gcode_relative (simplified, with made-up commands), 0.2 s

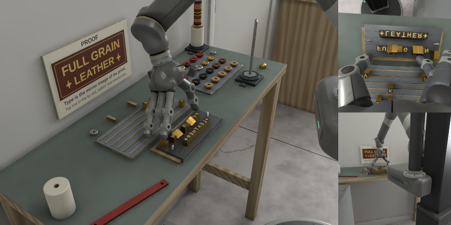R 531 24 41, -33 10 -94, 34 94 -1, 120, tips 0 -72 176, 30 123 159, 0 71 178, -30 125 157. Base. Camera 333 833 631, 23 -79 -57, -97 -26 -3

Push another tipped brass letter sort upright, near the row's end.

G91 G1 X0.0 Y0.0 Z0.0 A0.0 B0.0 C0.0 S120.1
